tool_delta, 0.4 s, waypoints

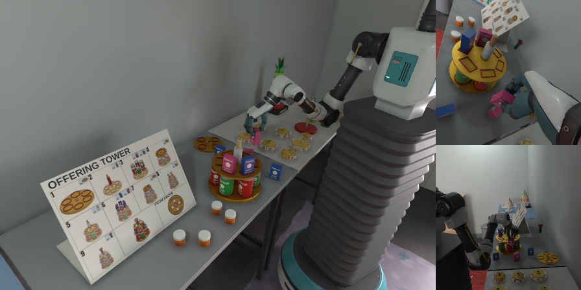R 195 543 1059, 1 100 -1, -95 1 -30, 17, tips 15 29 124, 24 61 125, 6 62 125, -10 42 56, -22 42 51. Base. Camera 721, 3 50 86, 100 -6 0

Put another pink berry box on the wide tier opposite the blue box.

R517548483499500554485t501511497i499494498m500496499r500500500l501500500 B500500500
